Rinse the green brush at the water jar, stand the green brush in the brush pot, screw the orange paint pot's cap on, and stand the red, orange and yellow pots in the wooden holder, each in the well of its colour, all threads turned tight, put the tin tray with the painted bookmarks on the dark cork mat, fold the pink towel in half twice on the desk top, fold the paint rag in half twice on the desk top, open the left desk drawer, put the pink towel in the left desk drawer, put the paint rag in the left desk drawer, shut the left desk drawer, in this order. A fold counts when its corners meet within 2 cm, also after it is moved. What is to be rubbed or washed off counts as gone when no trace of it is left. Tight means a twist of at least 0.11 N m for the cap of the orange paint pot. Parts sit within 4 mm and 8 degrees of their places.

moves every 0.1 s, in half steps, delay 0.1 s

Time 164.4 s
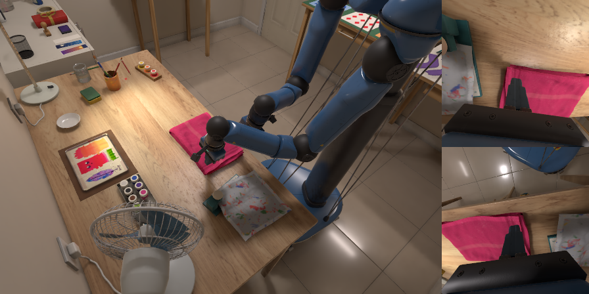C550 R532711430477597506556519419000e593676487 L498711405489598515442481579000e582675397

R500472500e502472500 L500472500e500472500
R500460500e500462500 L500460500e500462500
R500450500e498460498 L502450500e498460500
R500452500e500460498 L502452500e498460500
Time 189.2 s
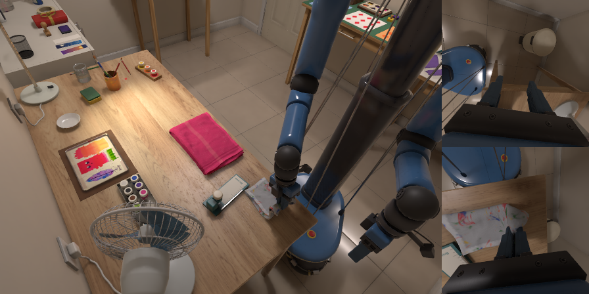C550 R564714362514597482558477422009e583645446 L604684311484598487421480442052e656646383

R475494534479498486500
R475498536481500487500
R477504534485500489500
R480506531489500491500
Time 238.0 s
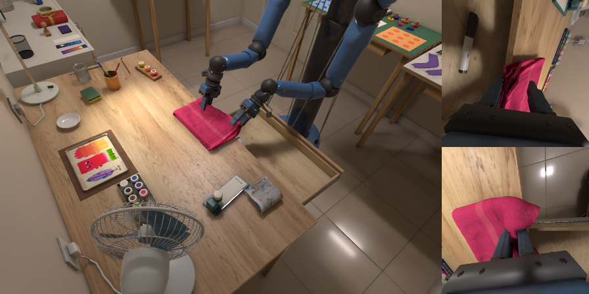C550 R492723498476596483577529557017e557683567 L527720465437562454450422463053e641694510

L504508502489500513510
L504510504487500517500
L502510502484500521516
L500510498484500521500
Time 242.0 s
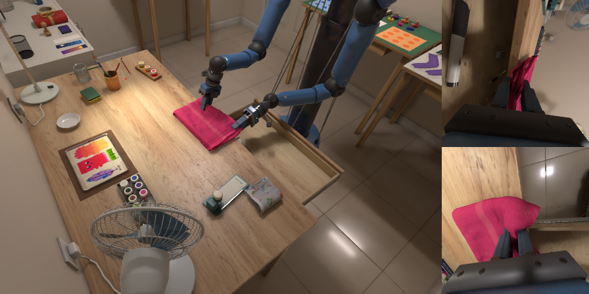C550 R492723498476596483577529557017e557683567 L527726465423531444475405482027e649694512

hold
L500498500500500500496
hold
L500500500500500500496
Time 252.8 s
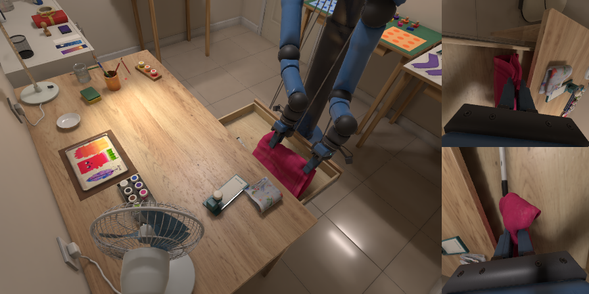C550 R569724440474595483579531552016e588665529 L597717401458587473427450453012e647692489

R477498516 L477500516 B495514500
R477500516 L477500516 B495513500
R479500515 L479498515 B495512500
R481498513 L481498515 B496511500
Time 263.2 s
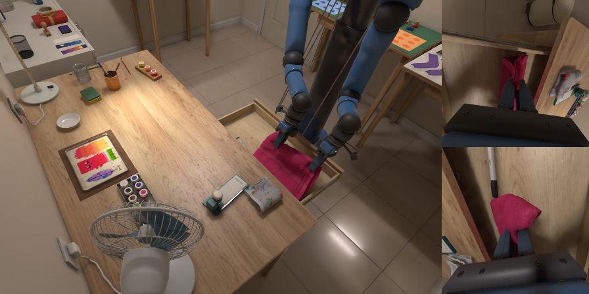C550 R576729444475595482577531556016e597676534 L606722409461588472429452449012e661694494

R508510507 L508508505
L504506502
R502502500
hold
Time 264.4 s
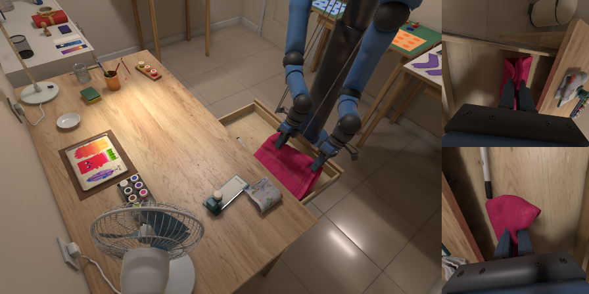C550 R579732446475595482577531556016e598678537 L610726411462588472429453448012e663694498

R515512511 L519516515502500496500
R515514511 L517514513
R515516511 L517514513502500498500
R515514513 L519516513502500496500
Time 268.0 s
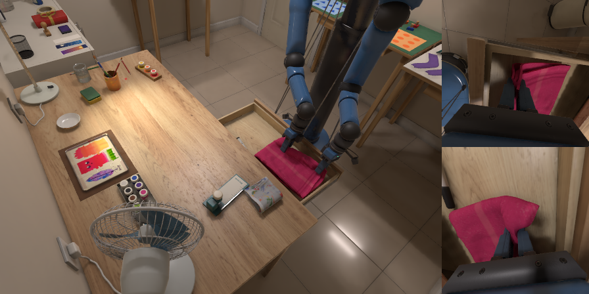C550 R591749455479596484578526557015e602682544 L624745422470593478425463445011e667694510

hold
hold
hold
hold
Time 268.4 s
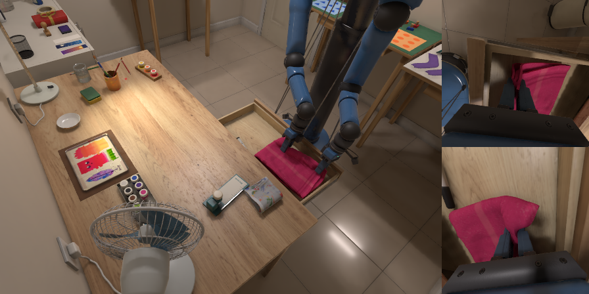C550 R591749455479596484578526557015e602682544 L624745422470593478425463445011e667694510

hold
hold
hold
hold
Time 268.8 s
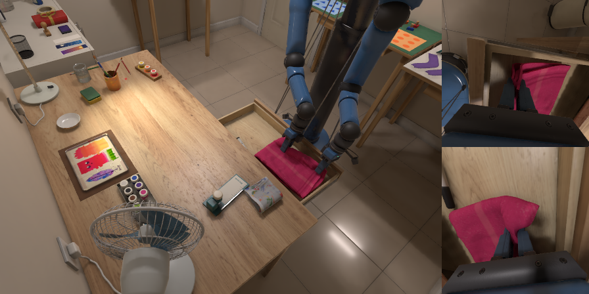C550 R591749455479596484578526557015e602682544 L624745422470593478425463445011e667694510

hold
hold
hold
hold
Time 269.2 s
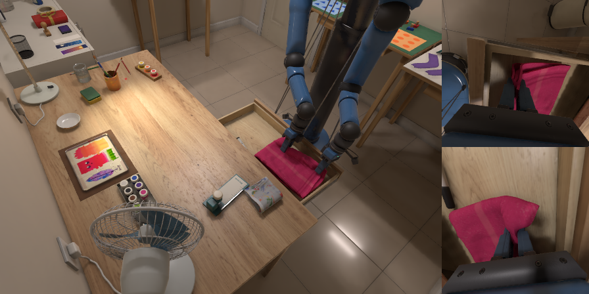C550 R591749455479596484578526557015e602682544 L624745422470593478425463445011e667694510

hold
hold
hold
hold
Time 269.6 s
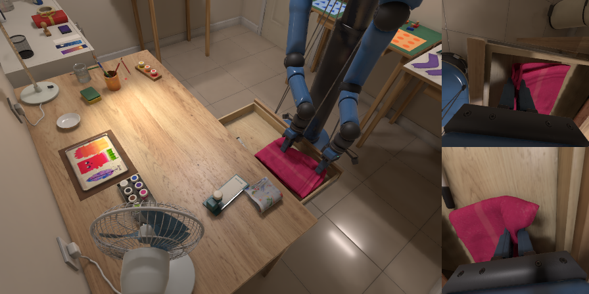C550 R591749455479596484578526557015e602682544 L624745422470593478425463445011e667694510

hold
hold
hold
hold
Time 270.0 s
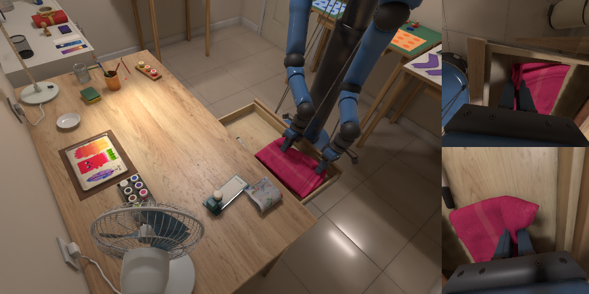C550 R591749455479596484578526557015e602682544 L624745422470593478425463445011e667694510

hold
hold
hold
hold
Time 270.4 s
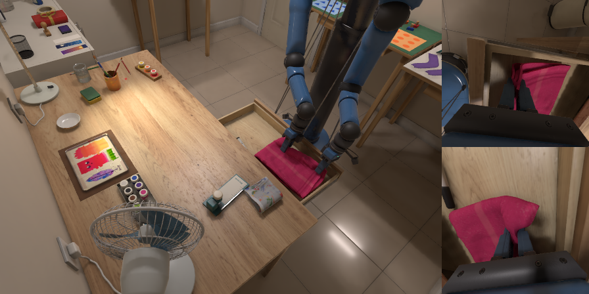C550 R591749455479596484578526557015e602682544 L624745422470593478425463445011e667694510

hold
hold
hold
hold
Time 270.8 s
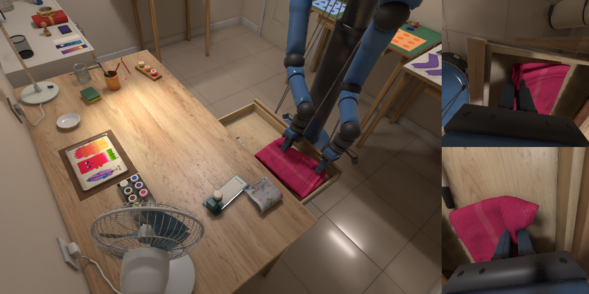C550 R591749455479596484578526557015e602682544 L624745422470593478425463445011e667694510

hold
hold
hold
hold
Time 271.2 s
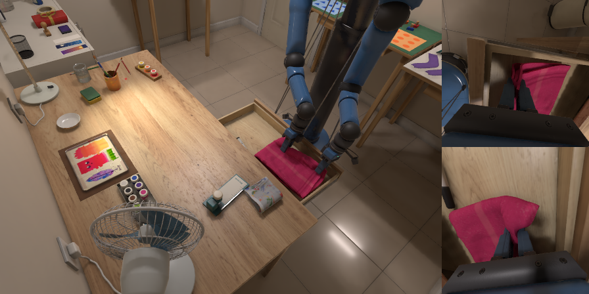C550 R591749455479596484578526557015e602682544 L624745422470593478425463445011e667694510

hold
hold
hold
hold
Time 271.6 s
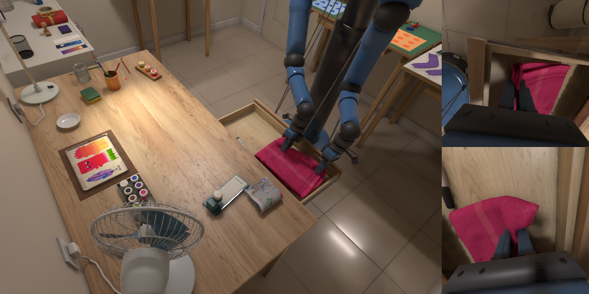C550 R591749455479596484578526557015e602682544 L624745422470593478425463445011e667694510

hold
hold
hold
hold
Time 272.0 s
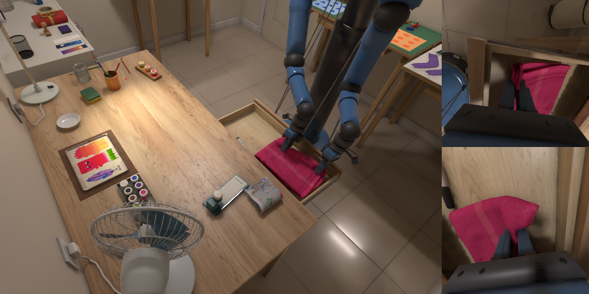C550 R591749455479596484578526557015e602682544 L624745422470593478425463445011e667694510

hold
hold
R500500500500500498514 L500500500500500500519
hold
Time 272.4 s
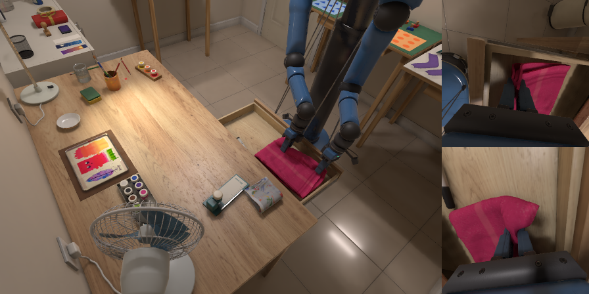C550 R591749455479597484578526557015e602682544 L624745422470593478425463445011e667694510

hold
hold
hold
hold
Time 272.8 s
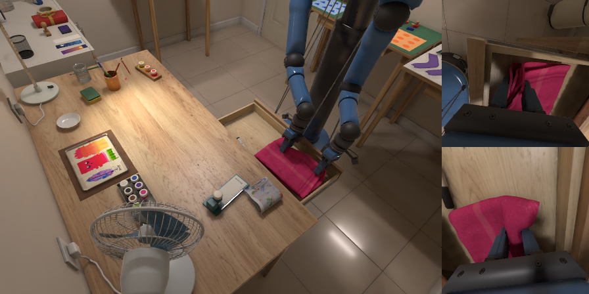C550 R591749455480597484578526557030e602682544 L624745422470593478425463445030e667694510

hold
hold
hold
hold
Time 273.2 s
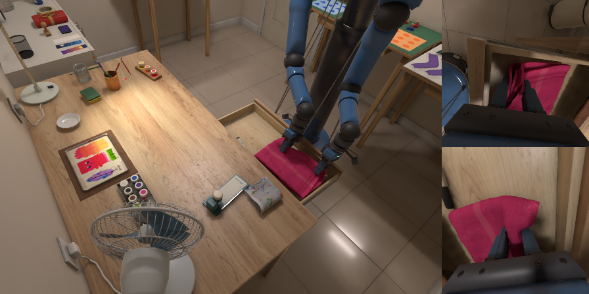C550 R591749455480597484578526557030e602682544 L624745422470593478425463445030e667694510

hold
hold
hold
hold
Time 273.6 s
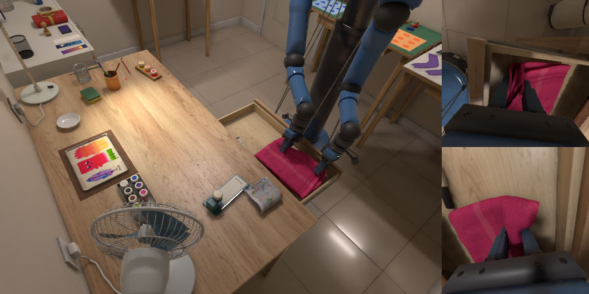C550 R591749455480597484578526557030e602682544 L624745422470593478425463445030e667694510

hold
hold
hold
hold
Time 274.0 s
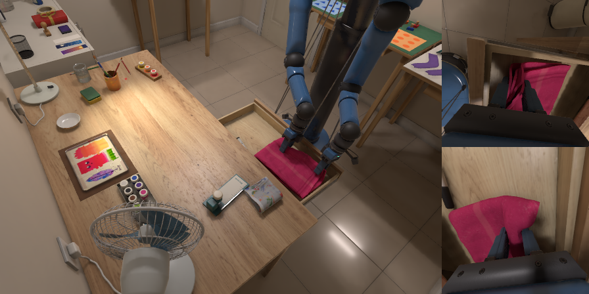C550 R591749455480597484578526557030e602682544 L624745422470593478425463445030e667694510

hold
hold
hold
hold
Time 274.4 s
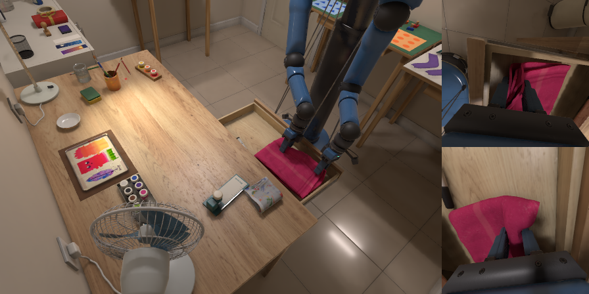C550 R591749455480597484578526557030e602682544 L624745422470593478425463445030e667694510

hold
hold
hold
hold
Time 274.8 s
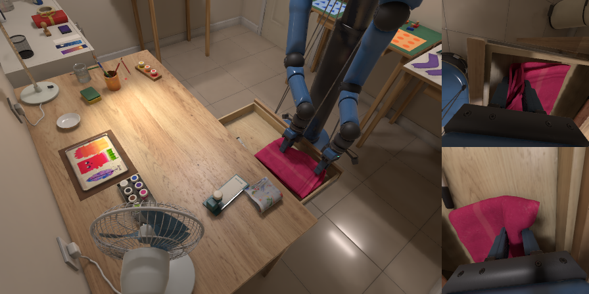C550 R591749455480597484578526557030e602682544 L624745422470593478425463445030e667694510

hold
hold
hold
hold
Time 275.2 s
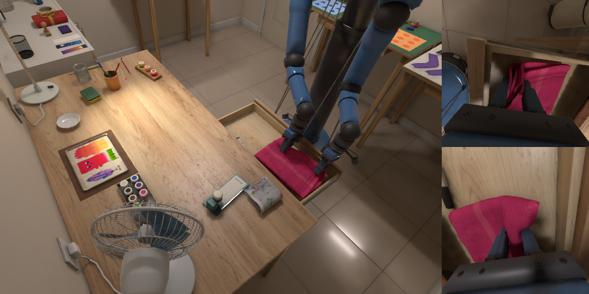C550 R591749455480597484578526557030e602682544 L624745422470593478425463445030e667694510

hold
hold
hold
hold
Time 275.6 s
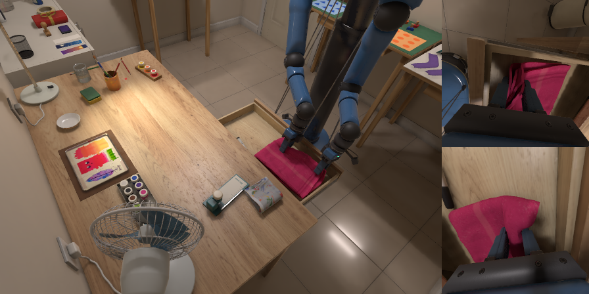C550 R591749455480597484578526557030e602682544 L624745422470593478425463445030e667694510

hold
hold
hold
hold
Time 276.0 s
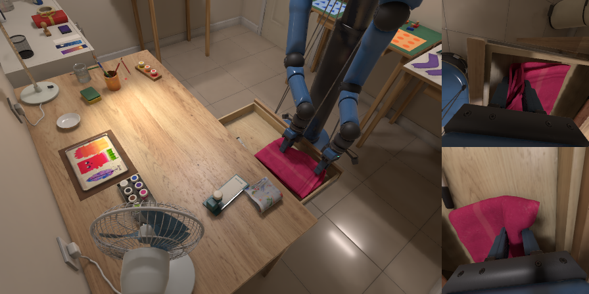C550 R591749455480597484578526557030e602682544 L624745422470593478425463445030e667694510

hold
hold
hold
hold
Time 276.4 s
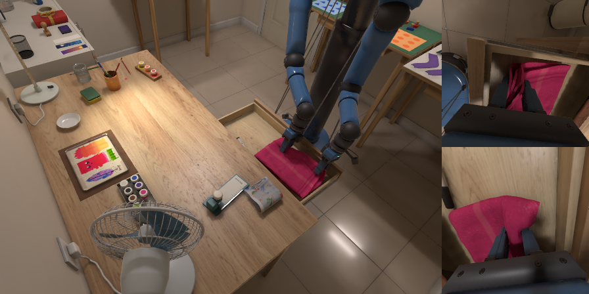C550 R591749455480597484578526557030e602682544 L624745422470593478425463445030e667694510

hold
hold
hold
hold
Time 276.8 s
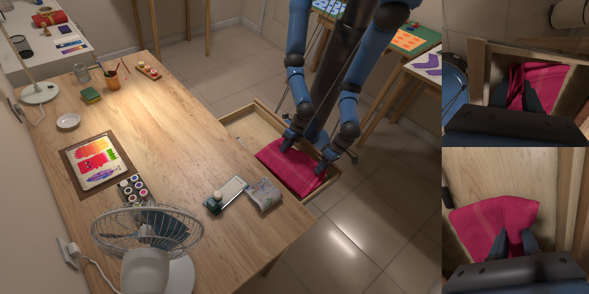C550 R591749455480597484578526557030e602682544 L624745422470593478425463445030e667694510

hold
hold
hold
hold
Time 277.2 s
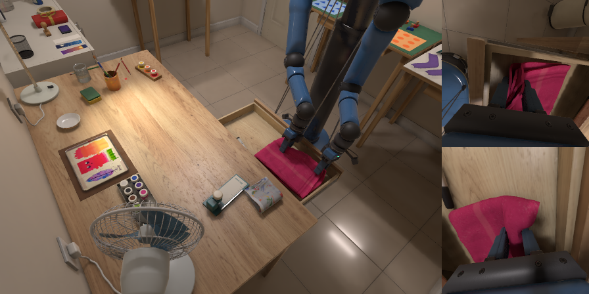C550 R591749455480597484578526557030e602682544 L624745422470593478425463445030e667694510

R500500500500500500514 L500498500500500500503
R504500504 L500496500
R508498507500500500527 L500492502498500500506
R509494509 L504484504
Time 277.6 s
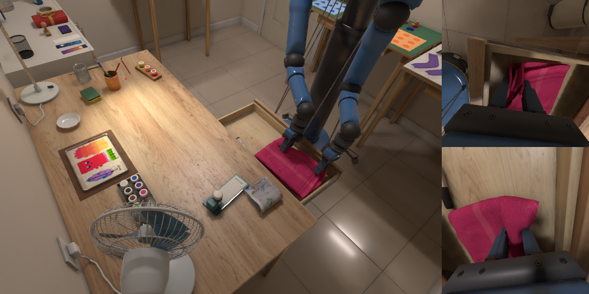C550 R591749456480597485578526557036e602682544 L624745422470593478425463445030e667694510

R511490509500500500520 L508478505500500500508
R510484507 L508474505
R506478504 L508474507
R502474502 L506476506
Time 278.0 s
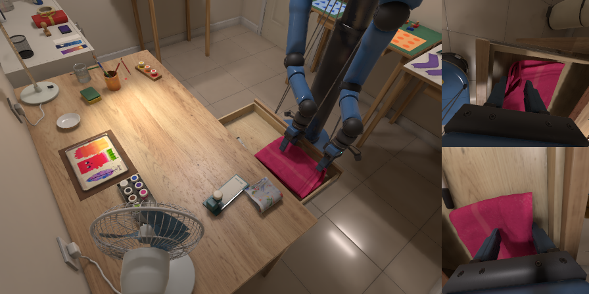C550 R593746457480597484578526557064e603683546 L625740423470593478425462445038e667694511

R500474500 L504478504502500498500
R498472500 L504478504502500496500
R496472500 L504478502502500496500
R496474500 L502480500502500496500
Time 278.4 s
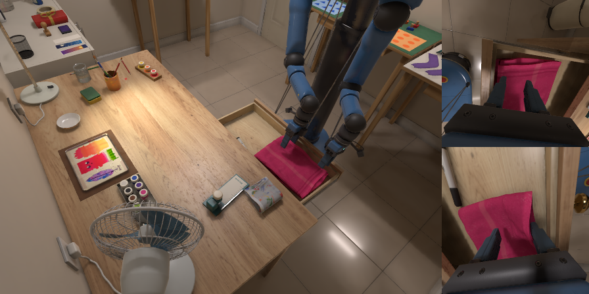C550 R593740457480597484578526557064e603684547 L626735424471593479425464445038e667694511

R496472500 L502482500502500496500
R494472500 L502482500
R494474500 L500482500502500498500
R494474500 L500482502
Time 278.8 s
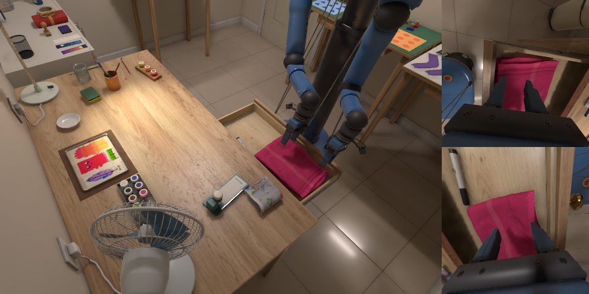C550 R592734457480597484578526557064e602684546 L626731424473594480424467444038e667694509

R492478499 L500484500502500498500
R494484500 L500490500502500498500
R496488500 L500494500502500498500
L500496500
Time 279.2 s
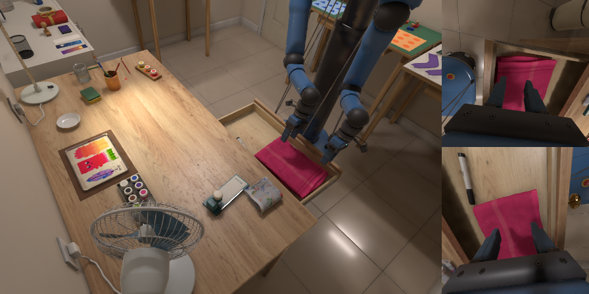C550 R591730457480597484578525557064e602683546 L626728424475595482424469444038e666694507

R498496500
L500498500
hold
hold
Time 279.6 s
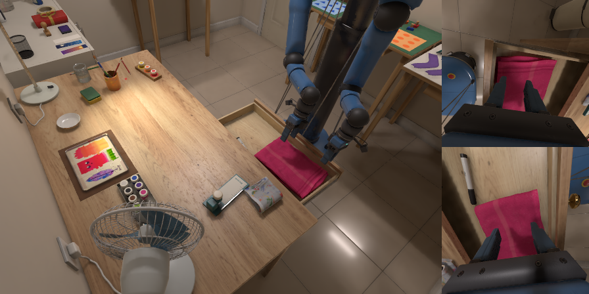C550 R590729457480597485578526557064e602683546 L626728424475595482423469444038e666694507

R491486511500500502500 L488486493
R478470525 L475470484500500500505
R461460539498500504500 L460460475
R448456552498500506500 L448456468500500500507
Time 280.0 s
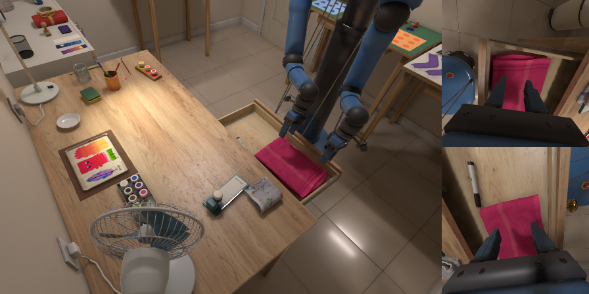C550 R587725461479596484578527557064e601684548 L623723421475595482423469443038e665694503

R441460562498500506500 L440464468500500498500
R439468566498500504500 L440476468
R439476570498500506500 L444482468
R441480574496500506500 L444484468502500498503
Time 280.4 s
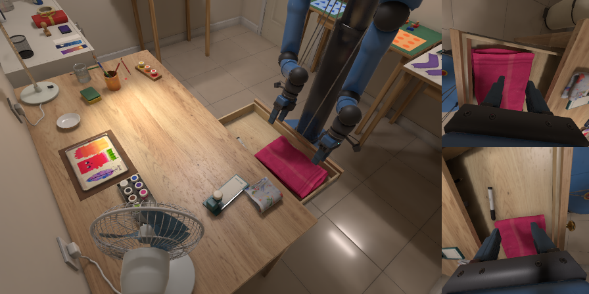C550 R574717475475595482577531556064e598689558 L610717414476595482423470443045e659693490

R443484574496500506500 L446486470
R443486574498500506500 L448488470502500498500
R443486574498500506500 L448492470502500496500
R442488576498500506500 L450492472502500496503
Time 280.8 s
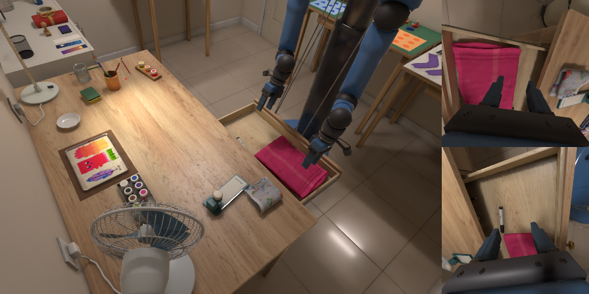C550 R561713491471593478575536556064e597693572 L598714407478596484423473443048e651690480

R444490576498500506500 L450494474502500498500
R444490576498500506500 L452494474502500498500
R444492576498502504500 L454496475
R444494576498500504500 L454498475500500498500
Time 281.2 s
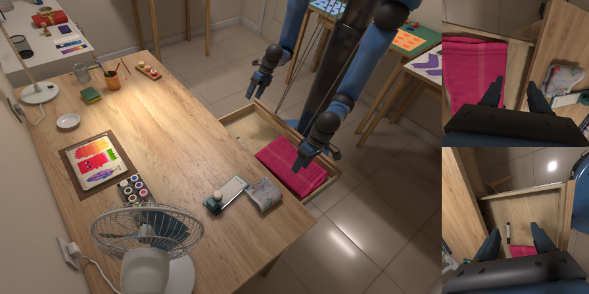C550 R547711511468592476574540554064e600694587 L585713400481597486422476442051e641685469

R446494578498500504500 L454500475502500496500
R448494579498502504500 L456500477502500498503
R448494579498500504500 L457500479500500498500
R448494581500500504500 L459500479500500498500
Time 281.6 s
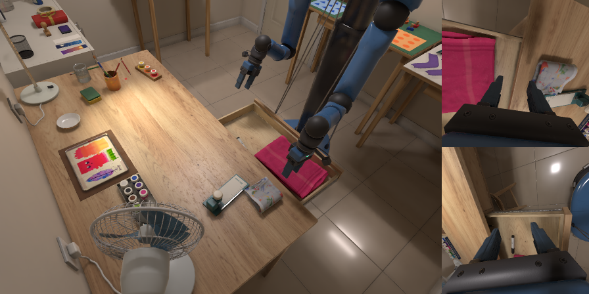C550 R536710526466590474573543554064e604694592 L576713396483598487421478442051e635681464

R450494581500502504500 L460502477502500498500
R450494581498500504500 L460504477502500498504
R450496581 L461504479
R452498581500502502500 L463504481500500498500
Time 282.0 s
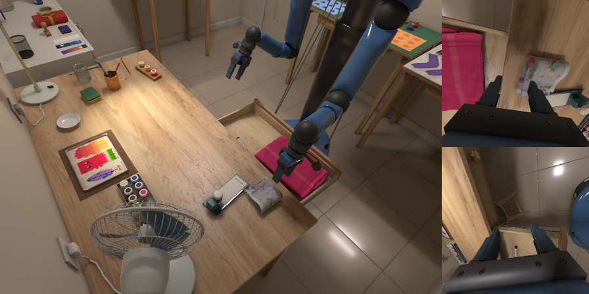C550 R525708544464589472571545553064e609694593 L567714391484598488421481442055e628674458

R459498573500502502500 L467504484
R465498564500500502500 L471504486
R473498546 L479502490502500500500
R482498529 L486502495
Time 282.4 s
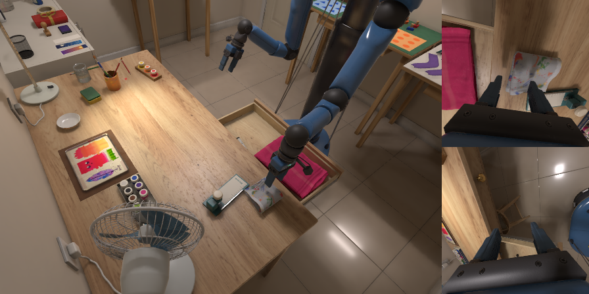C550 R517708560463589472571547553064e608694590 L560715387486598489421482442055e622668454

R491500515 L494502496500500500500
R498500506 L498500498
R500500502
hold
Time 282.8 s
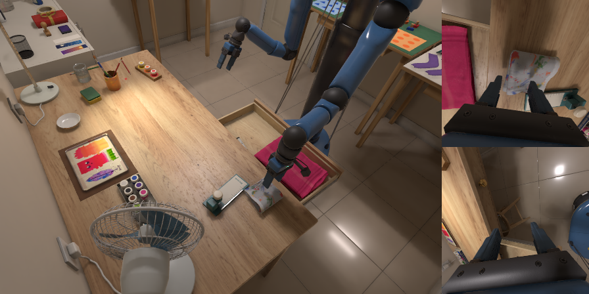C550 R515708562463589472571546553064e606694590 L559715387486598490421482442055e620666452

hold
L498508498
L496516496500500498500
L496524498
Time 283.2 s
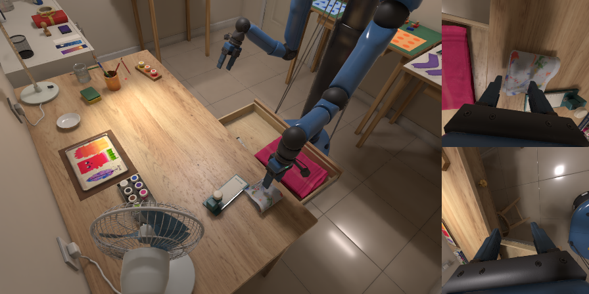C550 R515708563463589472571546553064e606694590 L559717386486598490421483442055e620665452

L498528500
L500530500
L502526500
L502520500
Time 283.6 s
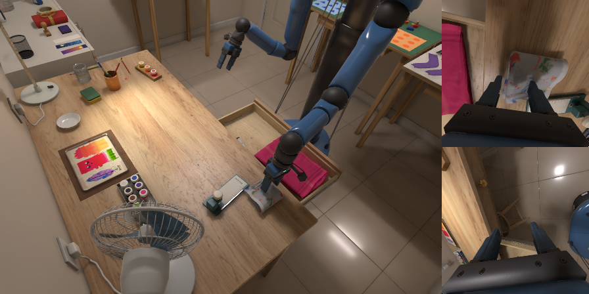C550 R515708562463589472571546553064e606694590 L558723386487599490421483442055e619665452

L502516500
L500512500
L500508500500500500496
L498504498500500502500
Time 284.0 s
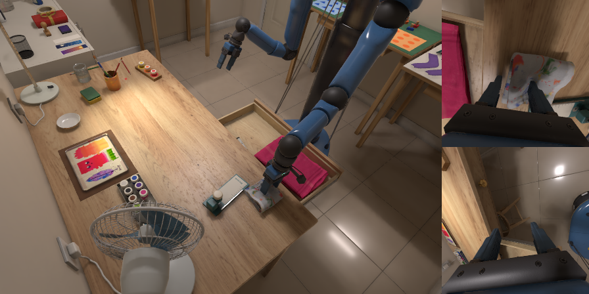C550 R515708563463589472571546553064e606694590 L558726386487599489421483442055e619665452

L496502498498500504500
L494502496498500504500
L492502495498500504500
L492502495496500506496
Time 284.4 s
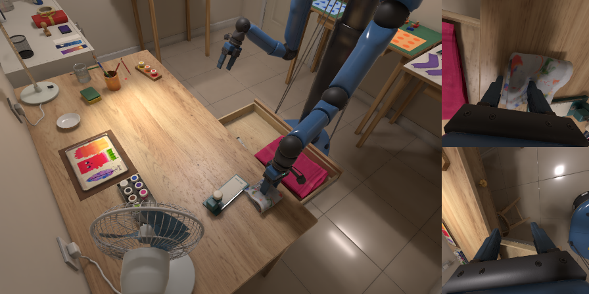C550 R515708563463589472571546553064e606694590 L557726385484598488421480442051e620665452

L494500496496500506500
L494500496496500506496
L492502493493500508500
L492502495493500510496
